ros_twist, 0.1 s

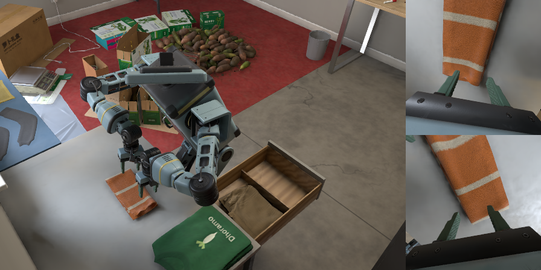R 366 62 260, 17 3 -99, 98 -14 16, 62. L 358 228 258, 16 1 -99, -99 -3 -16, 62. Base. Camera 741 1213 1558, -42 -61 -68, -83 55 2

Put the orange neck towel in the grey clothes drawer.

right_twist: {linear: {x: -0.010, y: -0.022, z: -0.028}, angular: {x: -0.11, y: -0.04, z: 0.35}}
right_gripper: {position: 0.062}
left_twist: {linear: {x: -0.010, y: -0.029, z: -0.025}, angular: {x: 0.02, y: -0.05, z: 0.01}}
left_gripper: {position: 0.062}
cmd_vel: {linear: {x: 0.000, y: 0.000}, angular: {z: 0.00}}
